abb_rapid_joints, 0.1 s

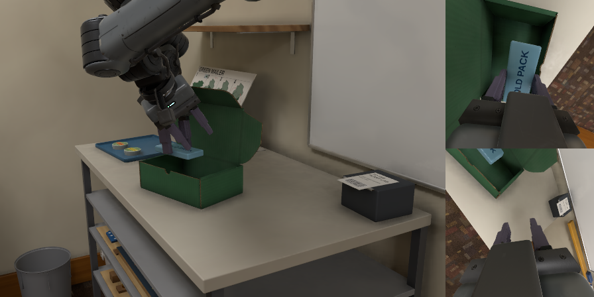R joints 6 60 -112 131 78 -35 -36, 175 -227 208, 64 10 -76, 73 -39 56, 44. L joints 56 20 -111 101 -49 -36 78, 275 6 120, 3 -20 -98, -99 -16 0, 56. Torso joints 707. Base. Camera -342 -995 422, 59 77 -25, 79 -61 -1
T_ROB_R: MoveAbsJ [6.1,60.2,-112.0,131.1,77.9,-35.1,-36.3], vmax, fine, tool0;
T_ROB_R: g_MoveTo 43.5;
T_ROB_L: MoveAbsJ [56.1,20.0,-110.6,100.9,-48.7,-35.8,78.4], vmax, fine, tool0;
T_ROB_L: g_MoveTo 55.6;
Set_torso [706.5];
Set_base [0.0,0.0,0.0];

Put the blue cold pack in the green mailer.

T_ROB_R: MoveAbsJ [6.1,60.3,-112.0,131.1,77.7,-35.0,-36.2], vmax, fine, tool0;
T_ROB_L: MoveAbsJ [56.0,20.0,-110.6,100.8,-48.4,-35.7,78.0], vmax, fine, tool0;
T_ROB_L: g_MoveTo 51.7;
Set_base [0.0,0.1,0.0];
